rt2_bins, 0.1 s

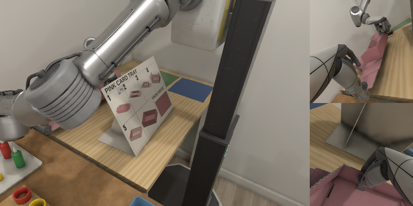R 460 75 90, 11 -4 -99, -99 12 -11, 0, tips 19 44 122, 19 58 123, 7 49 67, -11 47 60. L 468 410 91, 26 -41 -87, -48 73 -49, 30, tips 14 -18 122, 17 -83 124, 7 -47 81, -11 -43 72. Base. Camera -196 785 630, 40 -74 -54, -86 -51 7

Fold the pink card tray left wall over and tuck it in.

0 128 128 128 128 128 128 255 128 128 128 128 128 128 128 128 128 128 128 128 130 128 120 130 129 128 180 128 128 128 128 128 128 128 128 128 128 128 128 128 128 128
